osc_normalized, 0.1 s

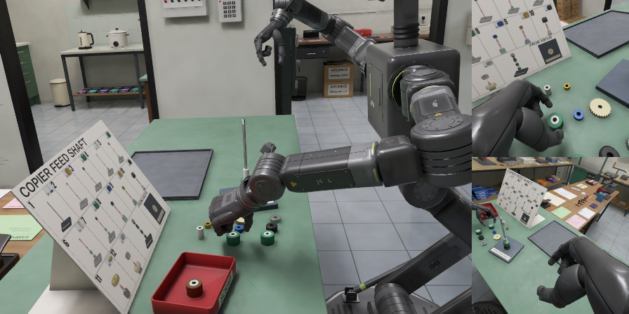R 376 -193 337, -17 39 -91, 92 40 0, 26, tips 15 18 124, 15 75 125, 6 44 74, -10 40 66, -21 39 59. L 470 348 46, -5 -42 -91, -99 13 0, 27, tips 15 -17 124, 15 -76 125, 6 -43 74, -10 -40 66, -21 -39 59. Base. Camera 364 1199 540, 10 -93 -35, -99 -8 -6

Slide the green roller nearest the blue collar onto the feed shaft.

[0.000, 0.000, 0.000, 0.000, 0.000, 0.000, 0.45, 0.000, 0.000, 0.000, 0.000, 0.000, 0.000, 0.000, 0.000, 0.000, 0.000, 0.000, 0.000, 0.000, 0.000, 0.000, 0.002, 0.004, -0.044, 0.000, 0.000, 0.000, 0.43, 0.000, 0.000, 0.000, 0.000, 0.000, 0.000, 0.000, 0.000, 0.000, 0.000, 0.000, 0.000, 0.000, 0.000, 0.000, 0.000, 0.000, 0.000]
